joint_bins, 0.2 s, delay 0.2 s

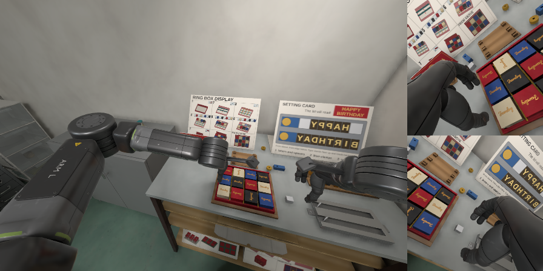R joints 112 60 -99 131 -114 78 -105, 428 -205 173, 0 1 -100, 100 -1 0, 54, tips 15 12 124, 24 81 126, 7 81 125, -10 40 66, -21 39 60. L joints 100 29 -99 115 55 -81 91, 475 53 114, 1 0 -100, -100 0 -1, 51, tips 15 -13 124, 24 -79 125, 7 -79 126, -10 -40 65, -21 -39 59. Torso joints 259. Base. Head 15 31. Camera 115 21 545, 79 22 -57, 26 -97 -2

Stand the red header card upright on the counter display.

128 128 128 128 128 128 128 143 128 128 128 128 128 128 128 128 128 128 128 128 128 128 128 126 136 131 107 131 143 101 45 128 123 128 128 131 128 128 131 128 128 128 128 128 128 128 128 128 128 128 128 128
